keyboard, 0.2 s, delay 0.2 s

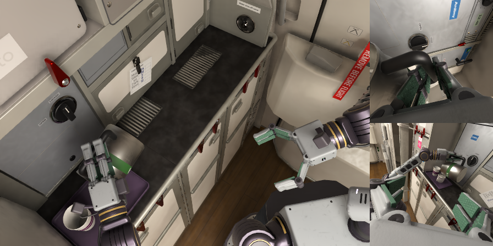R 155 642 249, -90 37 -24, -26 0 97, 112. L -260 636 292, -34 -20 92, 0 -98 -21, 17. Camera 906, -5 87 49, 100 6 0

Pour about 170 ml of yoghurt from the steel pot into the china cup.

L> d1 f1 w3 k1 j1 x17
